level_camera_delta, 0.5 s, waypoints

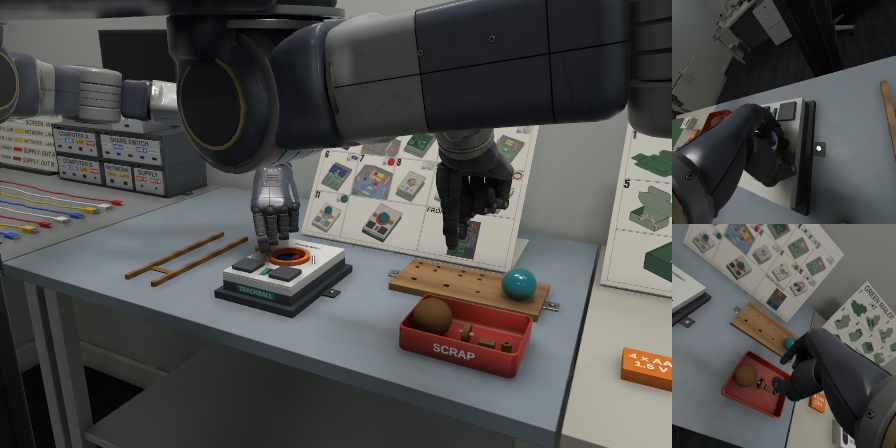R 152 228 645, -1 100 0, 48 0 88, 12, tips 15 28 124, 15 66 126, 6 44 74, -10 40 66, -21 39 59. L -115 331 852, 0 100 1, -8 -1 100, 12, tips 18 -28 107, 18 -66 108, 7 -44 74, -10 -41 63, -22 -39 59. Base. Camera 382, 0 32 95, 100 0 0

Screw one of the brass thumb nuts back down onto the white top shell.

R500500500500500500499t500500500i500500500m500500500r500500500l500500500 L498499503499381499501t500500500i500500500m500500500r500500503l500500500 B500500500
